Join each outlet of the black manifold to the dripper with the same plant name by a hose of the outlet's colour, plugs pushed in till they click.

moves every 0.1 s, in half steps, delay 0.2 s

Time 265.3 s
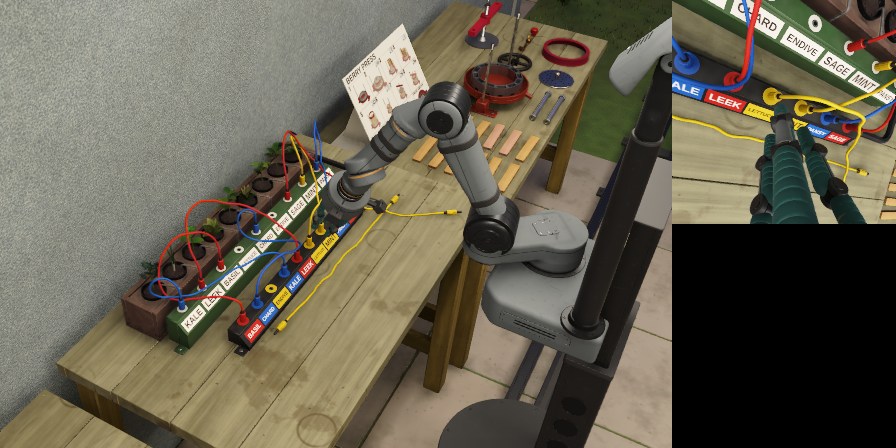C542 R513821618476590537443456569028e571710579

R569490536482478462500
R567504544480478458500
R563516549479478456500
R561522550478476455500
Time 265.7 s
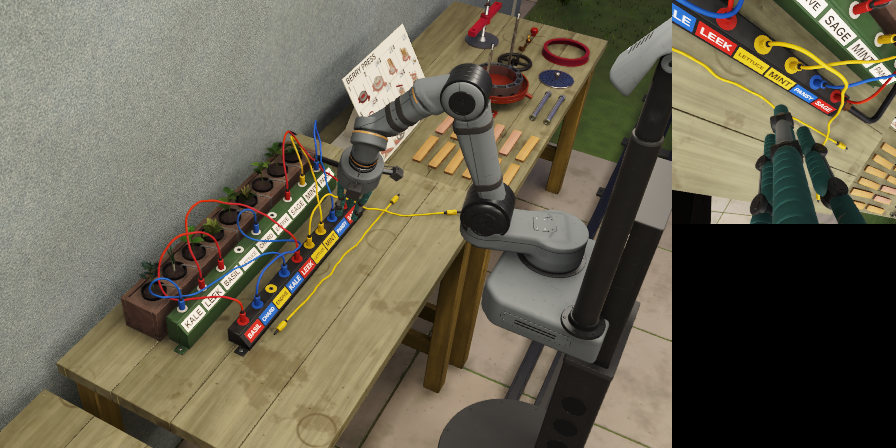C542 R528815624495597524425480563028e575709591

R560526551480474454500
R559526554481474455497
R559526554481476455500
R559526554483476454500
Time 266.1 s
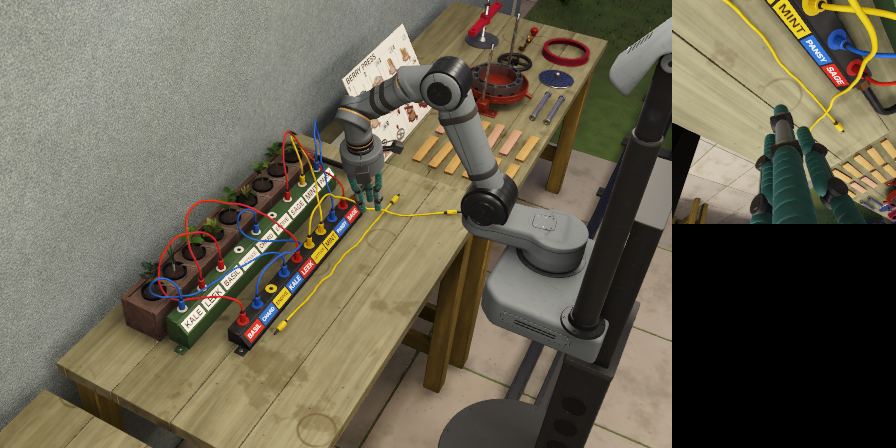C542 R542820635525596511414517548028e565717607

R558528552484476456500
R559528549482476457500
R559530547483476459500
R561532546485478462500
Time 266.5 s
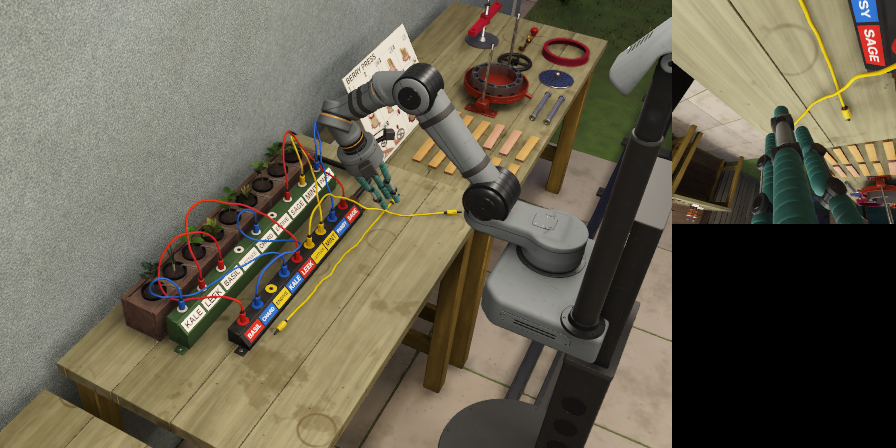C542 R555826647555584505419552528025e554731620

R559536542488482468500
R560538539488484472500
R559540535489484474500
R560538532491486477500
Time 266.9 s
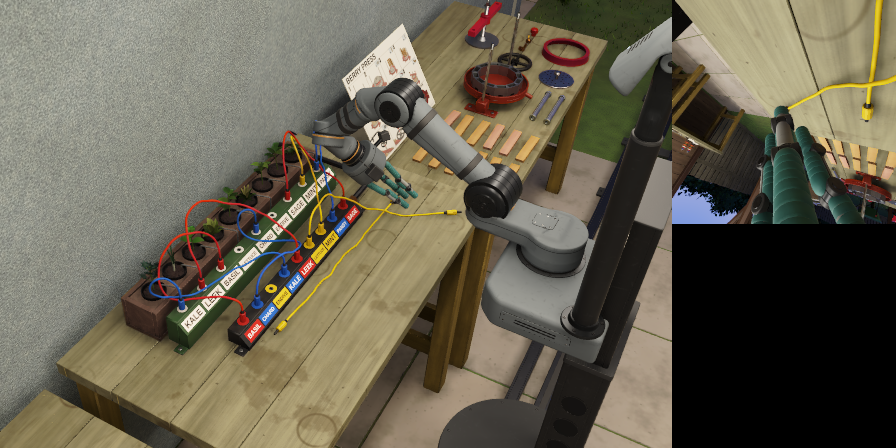C542 R568833656575566505434574509025e548746629

R553534527493490483500
R543528522495492487500
R530520515497492490500
R518514511498494492500
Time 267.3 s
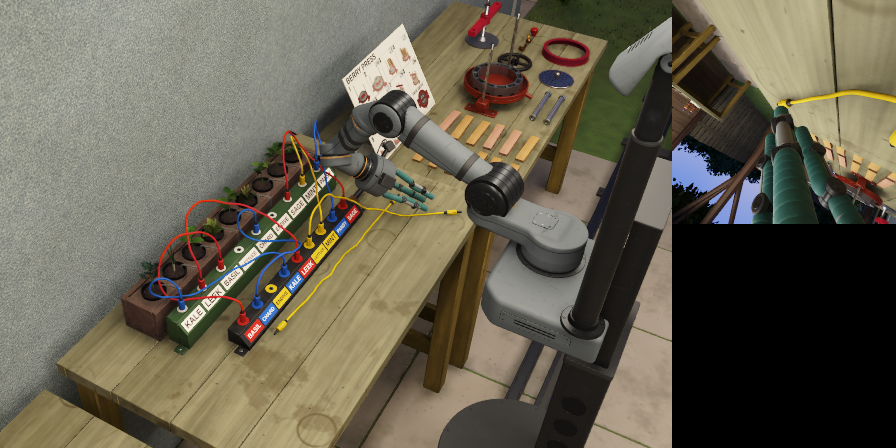C542 R581841663584554508446584498025e548756635

R510506506
hold
R500500500
hold
